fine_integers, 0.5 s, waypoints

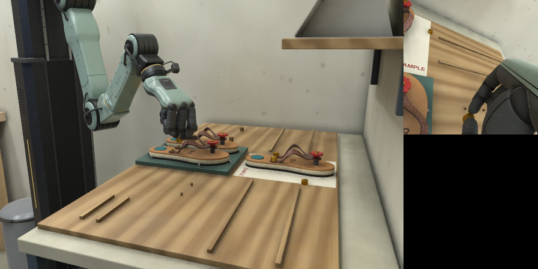R 606 -64 106, 2 0 -100, 98 -18 2, 2, tips 22 41 128, 24 70 131, 8 54 76, -14 52 67. Base. Camera 1212 -689 343, -63 74 -25, 76 65 0
60574,-6445,10580,23993,20090,182,181,2233,4107,12841,2423,6998,13053,831,5396,7596,-1422,5183,6721,0,0,0

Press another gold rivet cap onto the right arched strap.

53059,1065,9266,24048,20184,104,18,2304,4697,12556,2517,6424,12772,835,5316,7668,-1426,5191,6723,-6,0,5
